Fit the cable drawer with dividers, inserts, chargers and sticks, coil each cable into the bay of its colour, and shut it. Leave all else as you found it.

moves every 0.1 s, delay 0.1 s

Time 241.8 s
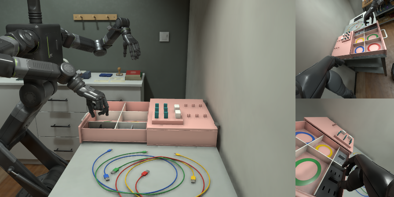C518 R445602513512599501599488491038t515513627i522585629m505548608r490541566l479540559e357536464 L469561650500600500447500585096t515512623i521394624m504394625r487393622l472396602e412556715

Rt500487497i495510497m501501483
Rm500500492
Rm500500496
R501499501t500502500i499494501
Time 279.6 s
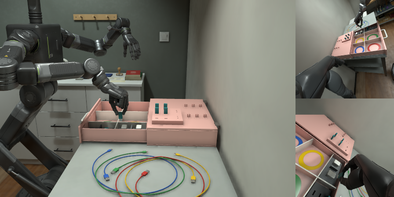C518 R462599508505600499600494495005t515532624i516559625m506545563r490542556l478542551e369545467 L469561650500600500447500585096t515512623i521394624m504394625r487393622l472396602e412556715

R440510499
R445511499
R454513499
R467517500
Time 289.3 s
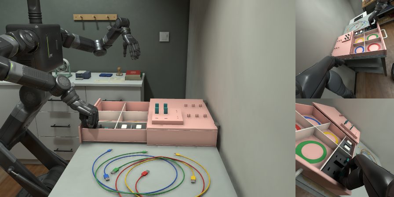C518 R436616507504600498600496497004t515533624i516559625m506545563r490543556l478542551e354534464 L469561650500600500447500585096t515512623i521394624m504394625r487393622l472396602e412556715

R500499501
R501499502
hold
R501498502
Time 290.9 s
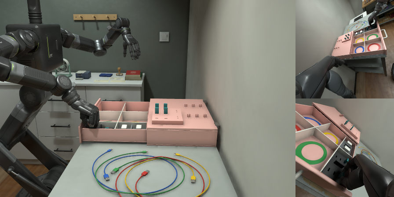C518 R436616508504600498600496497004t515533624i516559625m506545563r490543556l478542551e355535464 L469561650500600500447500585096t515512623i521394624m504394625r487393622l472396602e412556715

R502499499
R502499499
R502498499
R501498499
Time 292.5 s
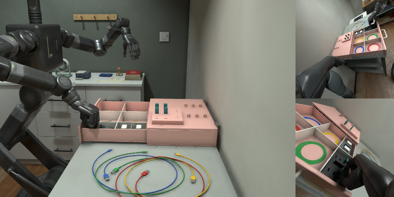C518 R437616507504600499600496497004t515533624i516559625m506545563r490543556l478542551e355534464 L469561650500600500447500585096t515512623i521394624m504394625r487393622l472396602e412556715

R500502499
R500501498
R500500499
R500501500
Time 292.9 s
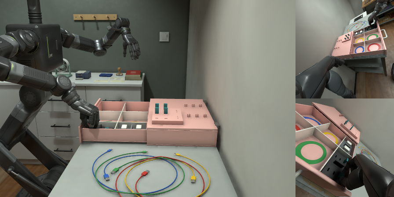C518 R436616507504600499600496497004t515533624i516559625m506545563r490543556l478542551e355534464 L469561650500600500447500585096t515512623i521394624m504394625r487393622l472396602e412556715

hold
R500502500
R500503500
R500502499
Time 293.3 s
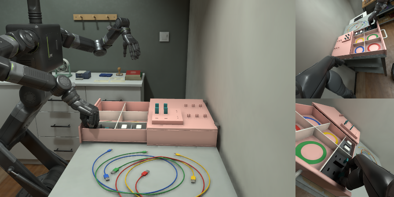C518 R436616507504600498600496497004t515533624i516559625m506545563r490543556l478542551e355534464 L469561650500600500447500585096t515512623i521394624m504394625r487393622l472396602e412556715

R500501498
R499501498
R499501499
hold
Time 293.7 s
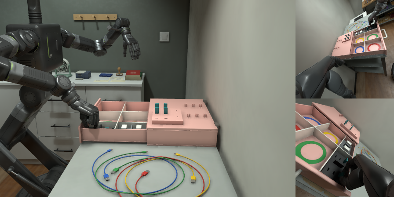C518 R436616507504600499600496497004t515533624i516559625m506545563r490543556l478542551e354534464 L469561650500600500447500585096t515512623i521394624m504394625r487393622l472396602e412556715

R499502500
hold
R499501498
R498500497
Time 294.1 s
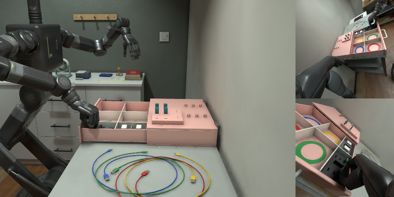C518 R436616507504600499600496497004t515533624i516559625m506545563r490543556l478542551e354534464 L469561650500600500447500585096t515512623i521394624m504394625r487393622l472396602e412556715

hold
R497500499
R498499500
R499500500
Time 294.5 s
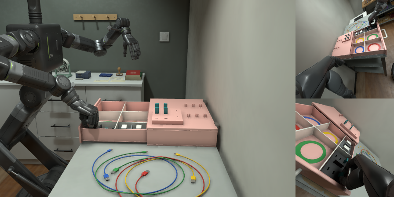C518 R436616507504600499600496497004t516533624i516559625m506545563r490543556l478542551e354533464 L469561650500600500447500585096t515512623i521394624m504394625r487393622l472396602e412556715

R501501500
R501502500
R500502500
hold
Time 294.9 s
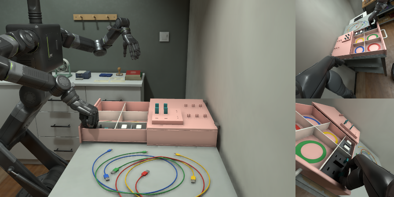C518 R436616507504600498600496497004t516533624i516559625m506545563r490543556l478542551e354533464 L469561650500600500447500585096t515512623i521394624m504394625r487393622l472396602e412556715

R500501501
R499501501
R499500501
R498499502
hold
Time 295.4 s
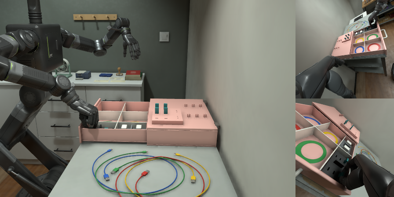C518 R436616507504600498600496497004t515533624i516559625m506545563r490543556l478542551e354533464 L469561650500600500447500585096t515512623i521394624m504394625r487393622l472396602e412556715

R500499502
R500498503
hold
R500499502
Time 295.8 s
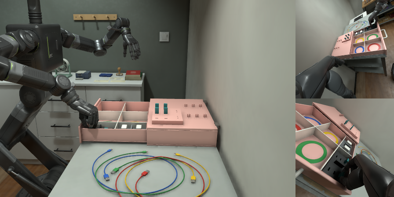C518 R435616507504600498600496497004t515533624i516559625m506545563r490543556l478542551e354534464 L469561650500600500447500585096t515512623i521394624m504394625r487393622l472396602e412556715

R500501501
R500502501
R500502500
R500503500
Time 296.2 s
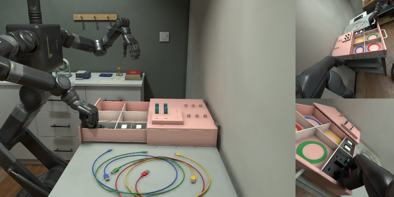C518 R436616508504600498600496497004t515533624i516559625m506545563r490543556l478542551e354534464 L469561650500600500447500585096t515512623i521394624m504394625r487393622l472396602e412556715

R500502500
R500500501
hold
hold
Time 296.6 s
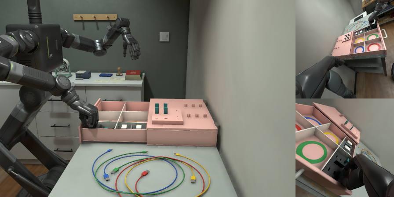C518 R436616508504600498600496497004t515533624i516559625m506545563r490543556l478542551e354534464 L469561650500600500447500585096t515512623i521394624m504394625r487393622l472396602e412556715

R500501500
hold
R500502500
hold
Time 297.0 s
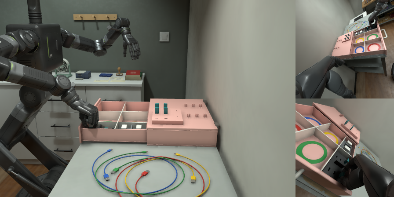C518 R436616508504600498600496497004t515533624i516559625m506545563r490543556l478542551e354534464 L469561650500600500447500585096t515512623i521394624m504394625r487393622l472396602e412556715

R502501501
R501500501
R500501501
hold
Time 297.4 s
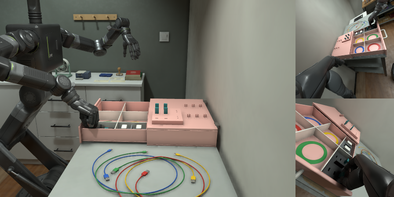C518 R436616508504600498600496497004t514533624i516559625m506545563r490543556l478542551e355534464 L469561650500600500447500585096t515512623i521394624m504394625r487393622l472396602e412556715

hold
R499502500
R500501500
R501500501t504525490i504477490
R502500501
